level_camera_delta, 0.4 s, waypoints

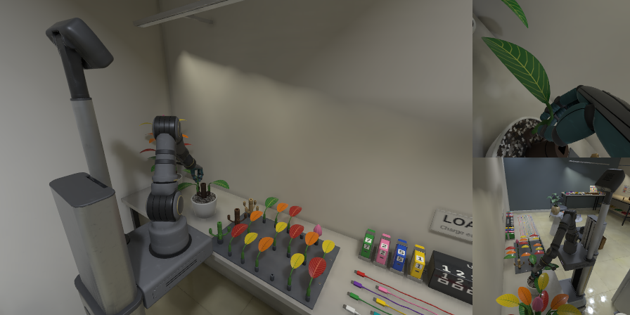R -225 527 1117, 0 100 0, 58 0 82, 5, tips 13 30 104, 20 48 105, 5 47 105. Base. Camera 715, -1 34 94, 100 2 0

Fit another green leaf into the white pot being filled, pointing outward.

R502514497500500500495t500504499i499497499m500499499 B500501500
